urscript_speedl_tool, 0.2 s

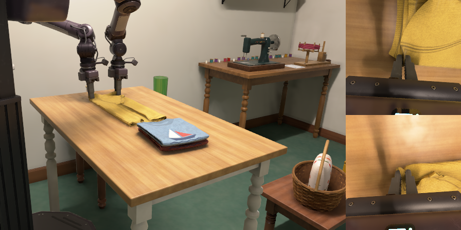R -246 407 1526, 0 100 -6, 59 -5 -81, 8. L -355 407 1447, 7 100 -1, 59 -5 -81, 5. Base. Camera 1211, 2 32 95, 100 -5 0

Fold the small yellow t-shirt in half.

speedl(in_tool([-0.004, 0.023, -0.046, 0.05, 0.00, -0.01]), a=5) # right
rq_move(247) # right
speedl(in_tool([0.001, 0.024, -0.047, 0.05, -0.01, 0.01]), a=5) # left
rq_move(255) # left
set_base([0.000, 0.000, 0.00])
